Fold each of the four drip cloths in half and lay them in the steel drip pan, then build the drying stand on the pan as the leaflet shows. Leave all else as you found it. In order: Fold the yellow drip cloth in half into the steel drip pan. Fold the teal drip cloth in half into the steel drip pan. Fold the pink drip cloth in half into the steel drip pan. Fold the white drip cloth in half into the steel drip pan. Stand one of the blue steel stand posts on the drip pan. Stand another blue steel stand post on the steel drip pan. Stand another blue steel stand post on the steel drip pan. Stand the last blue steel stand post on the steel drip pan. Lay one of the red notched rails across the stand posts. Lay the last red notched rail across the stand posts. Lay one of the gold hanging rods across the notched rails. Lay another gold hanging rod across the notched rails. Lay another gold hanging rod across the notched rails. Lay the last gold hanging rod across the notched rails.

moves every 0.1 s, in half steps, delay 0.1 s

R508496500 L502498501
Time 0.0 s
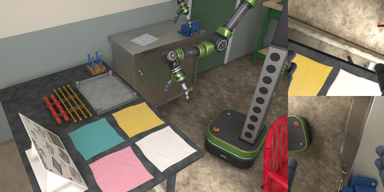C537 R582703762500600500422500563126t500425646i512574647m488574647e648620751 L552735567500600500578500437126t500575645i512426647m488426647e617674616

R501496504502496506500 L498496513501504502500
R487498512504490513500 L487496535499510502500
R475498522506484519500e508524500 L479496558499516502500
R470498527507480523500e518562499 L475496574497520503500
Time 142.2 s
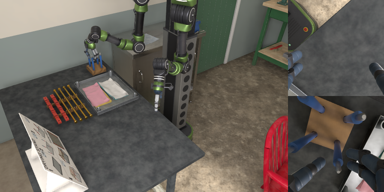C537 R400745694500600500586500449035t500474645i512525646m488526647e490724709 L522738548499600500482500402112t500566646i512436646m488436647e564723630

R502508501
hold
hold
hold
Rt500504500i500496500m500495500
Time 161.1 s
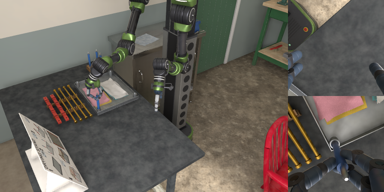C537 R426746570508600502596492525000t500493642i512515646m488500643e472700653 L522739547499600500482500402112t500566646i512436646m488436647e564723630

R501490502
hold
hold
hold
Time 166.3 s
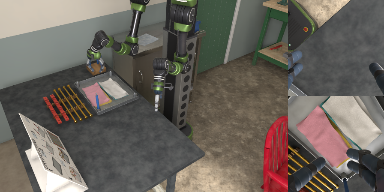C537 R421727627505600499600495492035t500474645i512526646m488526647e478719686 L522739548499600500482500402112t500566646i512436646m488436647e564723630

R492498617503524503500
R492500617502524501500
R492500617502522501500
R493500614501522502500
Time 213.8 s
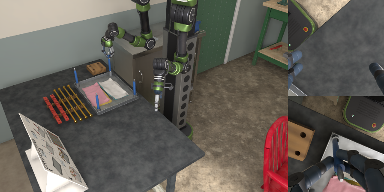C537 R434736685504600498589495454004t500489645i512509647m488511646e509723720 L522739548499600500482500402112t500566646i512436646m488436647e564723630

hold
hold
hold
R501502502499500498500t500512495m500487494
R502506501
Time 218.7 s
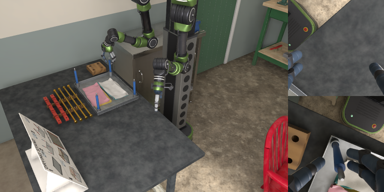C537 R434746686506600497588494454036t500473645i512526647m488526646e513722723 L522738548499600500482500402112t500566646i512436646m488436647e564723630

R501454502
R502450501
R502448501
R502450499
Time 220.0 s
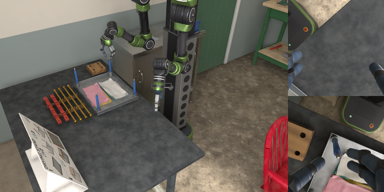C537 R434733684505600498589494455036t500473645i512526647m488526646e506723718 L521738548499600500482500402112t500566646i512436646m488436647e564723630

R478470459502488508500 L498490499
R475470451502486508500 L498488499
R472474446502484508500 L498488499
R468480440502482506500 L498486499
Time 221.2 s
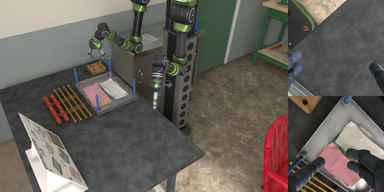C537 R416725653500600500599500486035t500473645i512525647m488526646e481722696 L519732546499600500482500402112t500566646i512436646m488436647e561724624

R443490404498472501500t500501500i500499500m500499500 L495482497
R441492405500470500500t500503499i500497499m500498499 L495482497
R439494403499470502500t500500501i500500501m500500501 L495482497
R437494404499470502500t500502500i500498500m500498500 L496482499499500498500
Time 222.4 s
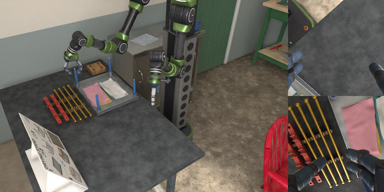C537 R384722606501600501594499533031t500475646i512524646m488524647e454702667 L516724544500600500482500402112t500566646i512436646m488436647e556724616

R436496431499480502500 L498484499
R438496435496482501500 L498484499
R441498438496482501500t500501500 L498486499
R442498444498484501500 L496486499
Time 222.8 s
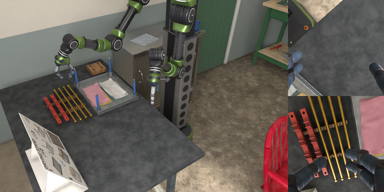C537 R374722594500600501590499544030t500475646i512523646m488523647e446692660 L516722544500600500482500402112t500566646i512436646m488436647e554724614

R445498447499484502500 L496486499
R449496454499486502500 L496486499
R454498457498488501500 L498488501
R460498464498490501500 L498488501
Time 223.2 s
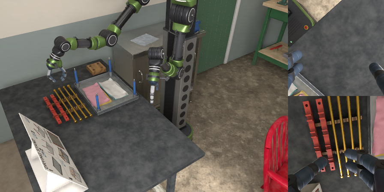C537 R365722585500600500586500551030t500476646i512523646m488523647e439680654 L515719543500600500482500402112t500566646i512436646m488436647e553724612

R466498470498492501500 L498490501
R478498481499494502500
hold
hold
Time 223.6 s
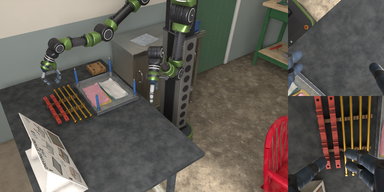C537 R359722580500600500583500555029t500476646i512523646m488523647e435670651 L514718543500600500482500402112t500566646i512436646m488436647e552723611

hold
hold
hold
hold
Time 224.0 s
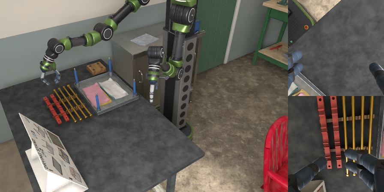C537 R359722580499600500583501555029t500476646i512523646m488523647e435670651 L514718543500600500482500402112t500566646i512436646m488436647e552723611

hold
R502498506
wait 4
R503504503e498500499 L502504501e497506497
R503516503e498512499 L502516501e497518497
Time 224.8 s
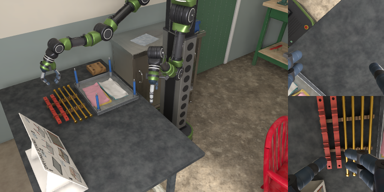C537 R359722580499600500583501555029t500476646i512523646m488523647e435671651 L514718543500600500482500402112t500566646i512436646m488436647e552723611

R503532503e498528499 L502532501e497534497
R501546504e498540499 L501548502e500546500
R501560502e498546499 L501562502e504554505
R501562502e498548499 L501564502e504556505
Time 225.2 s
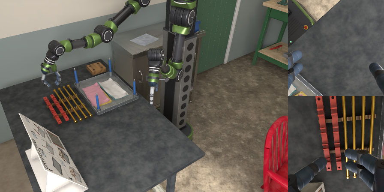C537 R359729580499600500583500556029t500476646i512523646m488523647e435677651 L514725543500600500482500402112t500566646i512436646m488436647e552730611

R503560503e498550499 L501560504e501556502
R503554503e498550499 L501554504e499554498
R503552503e498548499 L501552504e498554499
R501552504e498546499 L501554502e498554499
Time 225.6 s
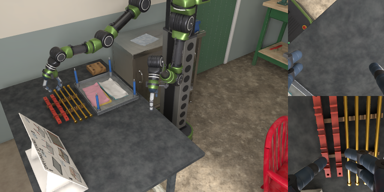C537 R359738580499600500583500555029t500476646i512523646m488523647e435687651 L514734543500600500482500402112t500566646i512436646m488436647e553739612

R501552504e498546499 L501554502e498554499
R501552504e498548499 L501554502e497554497
R503550503e498548499 L501550502e496554495
R502552501e498548499 L501552502e497554497
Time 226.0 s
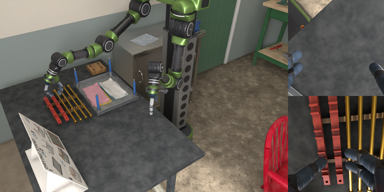C537 R359748580499600500583500555029t500476646i512523646m488523647e435695651 L514744543500600500482500402112t500566646i512436646m488436647e553748612

R502552501e498548499 L501552502e497554497
R502552501e498548499 L502552501e497554497
R501548504e498548499 L502550501e496554495
R501542504e498548499 L501542502e493554490
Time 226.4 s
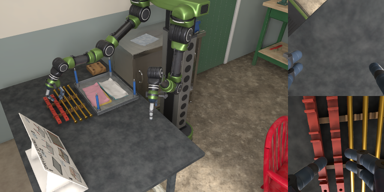C537 R359757580499600500583501555029t500476646i512523646m488523647e435704651 L514753543500600500482500402112t500566646i512436646m488436647e553757612

R501530504e498538499 L501530502e492542488
hold
hold
hold
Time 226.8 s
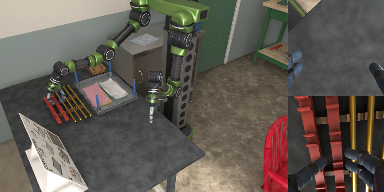C537 R359761580499600500583501555029t500476646i512523646m488523647e435710651 L514757543500600500482500402112t500566646i512436646m488436647e552762611

R503506503
R503512503499500498500
R503520503
R501524504
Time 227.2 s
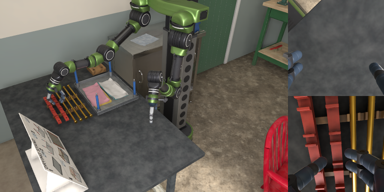C537 R359762580500600500583500556029t500476646i512523646m488523647e435710651 L514757543500600500482500402112t500566646i512436646m488436647e552762611

R501526504
R503528503
R503528503
R502528501
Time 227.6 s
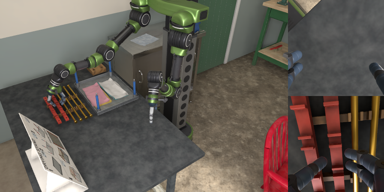C537 R359767580500600500583500556029t500476646i512523646m488523647e435710651 L514757543500600500482500402112t500566646i512436646m488436647e552762611

R501524502
R501520502
hold
hold
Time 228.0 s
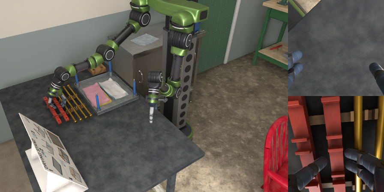C537 R359771580500600500583500556029t500477645i512523646m488523647e435709651 L514757543500600500482500402112t500566646i512436646m488436647e552762611

Rt500499500
hold
Rt500498500
hold
Ri500501501
hold
Rt500504500i500496500m500496500
Ri500495500
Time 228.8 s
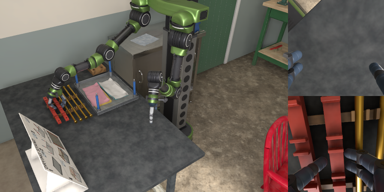C537 R359771580500600500583500556029t500476645i512522647m488522646e435709651 L514757543500600500482500402112t500566646i512436646m488436647e552762611

Ri500495500m500496500
Rt500504500i500500501m500496500
Rt500504500i500501500m500501500
Rt500504500
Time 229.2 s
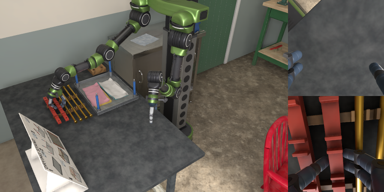C537 R359771580500600500583500556020t500482645i512520647m488520647e435709651 L514757543500600500482500402112t500566646i512436646m488436647e552762611

Rt500503499i500495498m500497499
R503498503t500509496i500489497m500490497
Rt500516493i500484495m500485495
Rt500517492i500484495m500485495
hold
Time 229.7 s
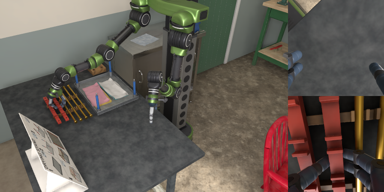C537 R359771580500600500583500555017t500483645i512517646m488517646e435709651 L514757543500600500482500402112t500566646i512436646m488436647e552762611

hold
Ri500485494
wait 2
R503492503
R503488503
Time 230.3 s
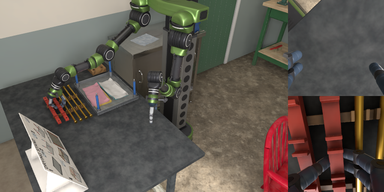C537 R359771580500600500583500555016t500484644i512517647m488517646e435709651 L514757543500600500482500402112t500566646i512436646m488436647e552762611

R501482502
R501476502
R501472502
R503470503
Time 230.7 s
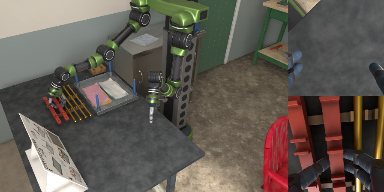C537 R359769580500600500583500555016t500484644i512517647m488517646e435710651 L514757543500600500482500402112t500566646i512436646m488436647e552762611

R503472503
R501472504
R501476504
R501478504
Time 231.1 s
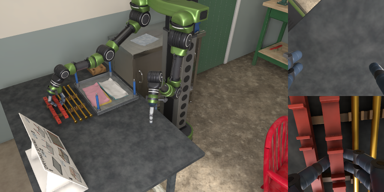C537 R359765580500600500583500555016t500484644i512517647m488517646e435710651 L514757543500600500482500402112t500566646i512436646m488436647e552762611

hold
hold
hold
hold
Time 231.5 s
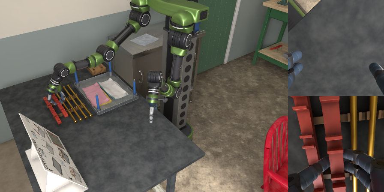C537 R359763580500600500583500555016t500484644i512517647m488517646e435710651 L514757543500600500482500402112t500566646i512436646m488436647e552762611

R502494501 L501496502
R502486501e497482497 L501490504e498490499
R502474501e497472497 L501478502e498480499
R501460504e498458499 L502464501e499464498
R501450504e498448499 L502452501e497454497
R501438504e498442499 L503440503e494448493
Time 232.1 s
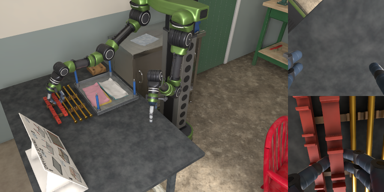C537 R359759580500600500583500556016t500484644i512517647m488517646e435705651 L514753543500600500482500402112t500566646i512436646m488436647e552758611

R503434503e498440499 L501436504e493446490
R503436503e498440499 L501438502e493446491
R503440503e498440499 L501442502e496446495
R503444503e498438499 L501444502e497446497
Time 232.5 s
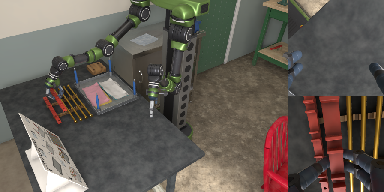C537 R359750580500600500583500555016t500484644i512517647m488517646e435697651 L514743543500600500482500402112t500566646i512436646m488436647e551749610

R501442504e498438499 L501444502e497444497
R501440504t500515494i500484494m500485494e498436499 L501442502e497444497
R501438504e498436499 L501442502e497444497
R503440503e497436497 L503444503e499444498
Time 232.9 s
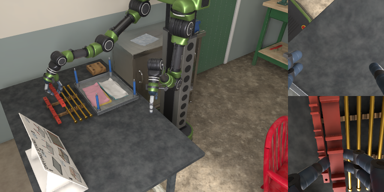C537 R359741580500600500583500556016t500484644i512517647m488517646e435688651 L514734543500600500482500402112t500566646i512436646m488436647e551740609

R503440503e497438497 L503444503e498444499
R503444503e498438499 L503446503e499446498
R503444503e497438497 L501444502e497446497
R503442503e497438497 L501444502e497446497
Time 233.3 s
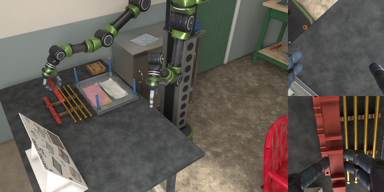C537 R359731580500600500583500555016t500484644i512517647m488517646e435679651 L514725543500600500482500402112t500566646i512436646m488436647e551731610

R501442502e497438497 L501444502e497444497
R501442502e497438497 L501444502e498446499
R501444504e498438499 L501446502e499446498
R503442503e498438499 L501444502e498444499
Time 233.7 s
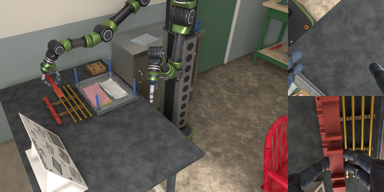C537 R359723580500600500583500555016t500484644i512517647m488517646e435670651 L514716543500600500482500402112t500566646i512436646m488436647e551722609

R503442503e498438499 L503444503e499444498
R503442503e498438499 L503444503e499444498
R503446503e498438499 L503448503e500446500
R503452503e498438499 L501456502e504446505
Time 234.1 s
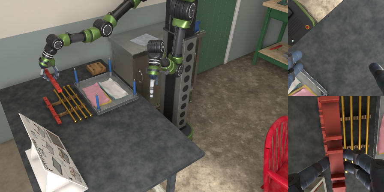C537 R359713580500600500583500555016t500484644i512517647m488517646e435661651 L514706543500600500482500402112t500566646i512436646m488436647e551713610

R503464503e498446499 L501466502e504456507
R501476504
hold
hold
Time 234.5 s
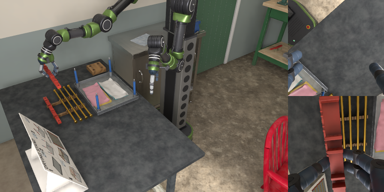C537 R359709580500600500583500556016t500484644i512517647m488517646e435655651 L514703543500600500482500402112t500566646i512436646m488436647e552707611

L501496502
hold
hold
L503496503
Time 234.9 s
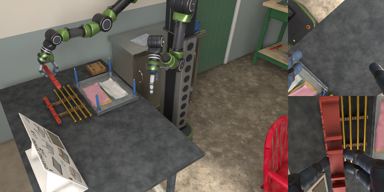C537 R359708580500600500583500555016t500484644i512517647m488517646e435655651 L514702543500600500482500402112t500566646i512436646m488436647e552708611

R504496505500502500500
R508498512500506500500
R512500519500510500500
R517502529500514500500
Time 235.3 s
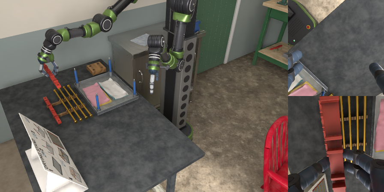C537 R359709581500600500585500553016t500484644i512517647m488517646e436657652 L514702543500600500482500402112t500566646i512436646m488436647e552707611

R518504534500518500500
R520506540500522500500
R522508546500526500500
R525510551500528500500
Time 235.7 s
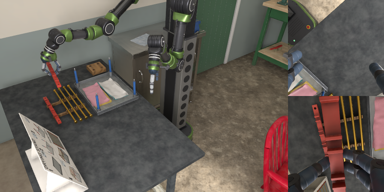C537 R363710588500600500591500541016t500484644i512517647m488517646e439665655 L514702543500600500482500402112t500566646i512436646m488436647e552707611

R527510557500530500500
R530510560500532500500
R531510564502536499500
R532512568502538499500
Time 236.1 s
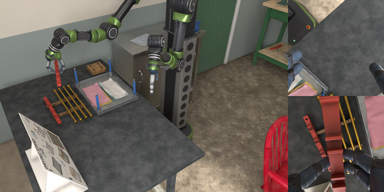C537 R367712596500600499596500526016t500484644i512517647m488517646e444675661 L514702543500600500482500402112t500566646i512436646m488436647e552707611

R533514572502538499500
R534516575500540500500
R535516577500540500500
R536516581500542500500
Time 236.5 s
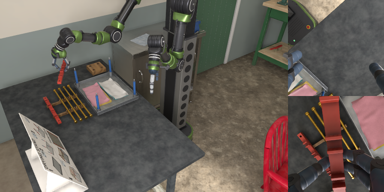C537 R372715608500600499600500504016t500484644i512517647m488517646e450683667 L514702543500600500482500402112t500566646i512436646m488436647e552707611

R536514583502542499500
R539514585502544499500
R539516585502544499500
R539516586501544498500
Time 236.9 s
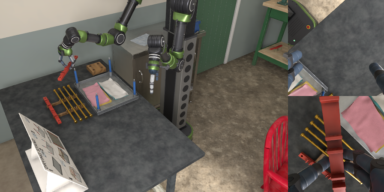C537 R378718621499600499598501480016t500484644i512517647m488517646e455691674 L514702543500600500482500402112t500566646i512436646m488436647e552707611

R538516589501542498500
R536516589501542498500
R536516588502542499500
R535516586500542500500
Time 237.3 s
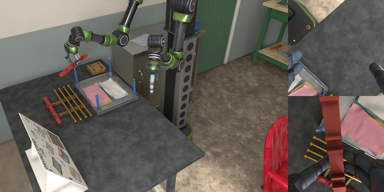C537 R383721635500600500590500457016t500484644i512517647m488517646e461696681 L514702543500600500482500402112t500566646i512436646m488436647e552707611

R535514586500540500500
R535514584500538500500
R533512580502536499500
R532512576502534499500
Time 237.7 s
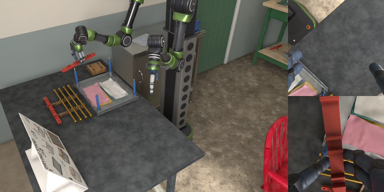C537 R389724649500600499578500438016t500484644i512517647m488517646e466700688 L514702543500600500482500402112t500566646i512436646m488436647e552707611

R531512572502532499500
R528510569500530500500
R526510563499528498500
R523508558499524498500
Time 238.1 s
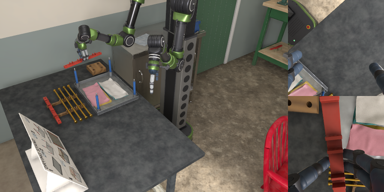C537 R394726662500600499565500424016t500484644i512517647m488517646e471703694 L514702543500600500482500402112t500566646i512436646m488436647e552707611

R519506551502522499500
R517506543502518499500
R514504533502516499500
R510502522
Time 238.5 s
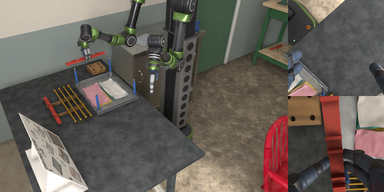C537 R396727668500600500557500418016t500484644i512517647m488517646e473704697 L514702543500600500482500402112t500566646i512436646m488436647e552707611

hold
hold
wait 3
Rt500514495i500483493m500485494
R502496499
